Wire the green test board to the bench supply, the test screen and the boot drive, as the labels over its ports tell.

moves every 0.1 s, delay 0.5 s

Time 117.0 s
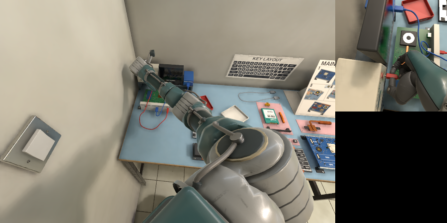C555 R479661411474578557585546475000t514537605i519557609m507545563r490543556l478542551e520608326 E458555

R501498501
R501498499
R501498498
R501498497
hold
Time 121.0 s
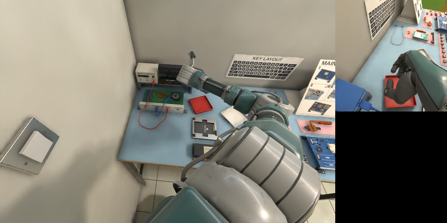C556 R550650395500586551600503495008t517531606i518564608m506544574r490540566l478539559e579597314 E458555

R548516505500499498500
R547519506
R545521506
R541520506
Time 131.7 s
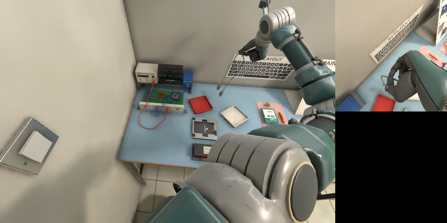C556 R586607401454582534588538528000t518539607i519551609m506545563r490543556l478542551e603578297 E458555

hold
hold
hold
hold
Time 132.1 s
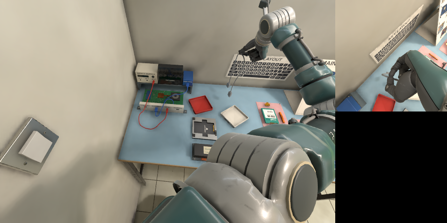C556 R586607401454582534588538528000t518539607i519551609m506545563r490543556l478542551e603578297 E458555

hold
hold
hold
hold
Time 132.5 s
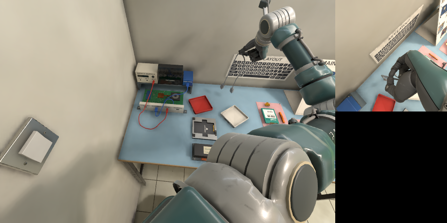C556 R586607401454582534588538528000t518539607i519551609m506545563r490543556l478542551e603578297 E458555

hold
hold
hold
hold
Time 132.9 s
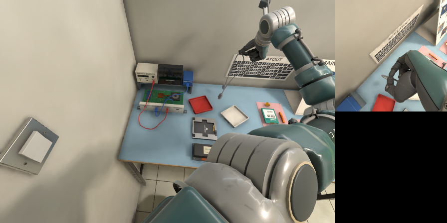C556 R586607401454582534588538528000t518539607i519551609m506545563r490543556l478542551e603578297 E458555

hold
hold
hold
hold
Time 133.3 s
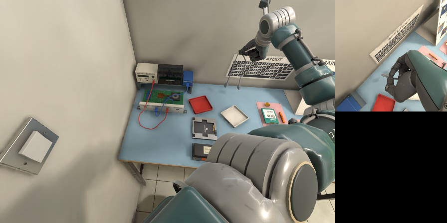C556 R586607401454582534588538528000t518539607i519551609m506545563r490543556l478542551e603578297 E458555

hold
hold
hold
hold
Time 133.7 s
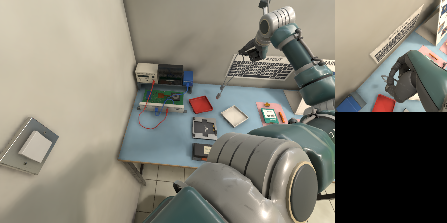C556 R586607401454582534588538528000t518539607i519551609m506545563r490543556l478542551e603578297 E458555

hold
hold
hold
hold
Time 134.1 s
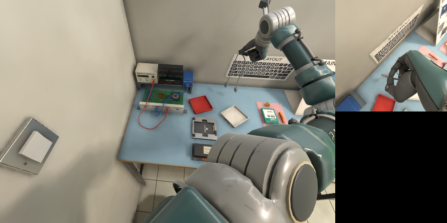C556 R586607401454582534588538528000t518539607i519551609m506545563r490543556l478542551e603578297 E458555

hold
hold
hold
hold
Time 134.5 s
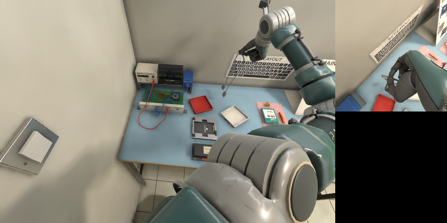C556 R586607401454582534588538528000t518539607i519551609m506545563r490543556l478542551e603578297 E458555

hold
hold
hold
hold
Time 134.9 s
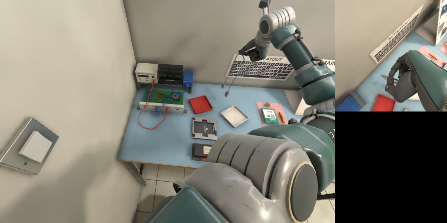C556 R586607401454582534588538528000t518539607i519551609m506545563r490543556l478542551e603578297 E458555

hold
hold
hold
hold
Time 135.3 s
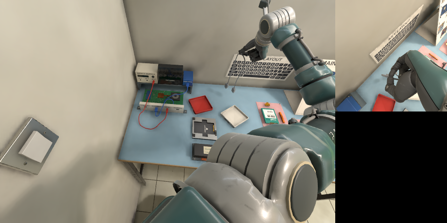C556 R586607401454582534588538528000t518539607i519551609m506545563r490543556l478542551e603578297 E458555

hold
R498499497500499501500
R495499495499499501500
R492499491498499501500
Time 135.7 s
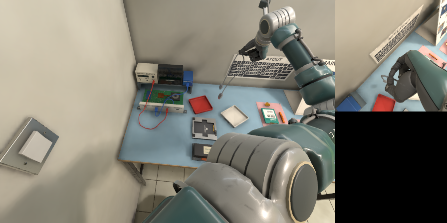C556 R586607401454582534588538528000t518539607i519551609m506545563r490543556l478542551e603578297 E458555

R489498488498498502500
R486498485497497503500
R483498482496496504500
R480499479495496504500e502502494
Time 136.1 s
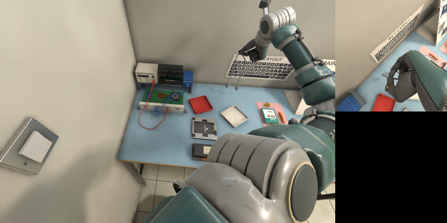C556 R585607400453582533588539529000t518539607i519551609m506545563r490543556l478542551e603578297 E458555

R476499476495495504500e502503493
R473498472494494505500e502504492
R470498470494494506500e501505493
R469499469493494506500e501505494
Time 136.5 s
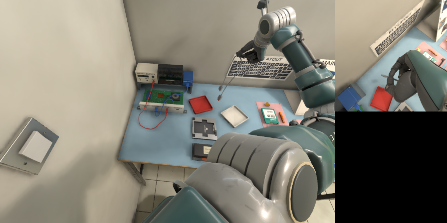C556 R580606395450581528585542530000t518539607i519551609m506545563r490543556l478542551e603579295 E458555

R468499468493494506500e500506495
R467500469493494506500e500506495
R466500470494495505500e500504496
R466501470494495505500
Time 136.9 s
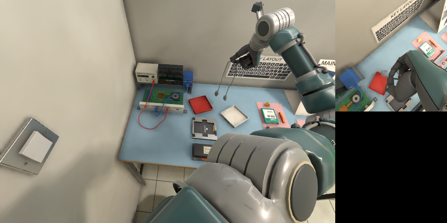C556 R570606384442580518580551532000t518539607i519551609m506545563r490543556l478542551e604581292 E458555

R467502470494495505500
R466502471494496504500
R466502472495496504500
R466503473495496504500e500499501
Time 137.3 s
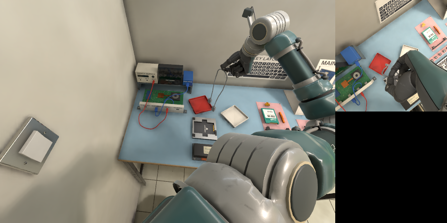C556 R554606369434575505572561533000t518539607i519551609m506545563r490543556l478542551e604584289 E458555

R466504473495497503500
R467505475496497503500
R469507477497497503500
R472509479497497502500
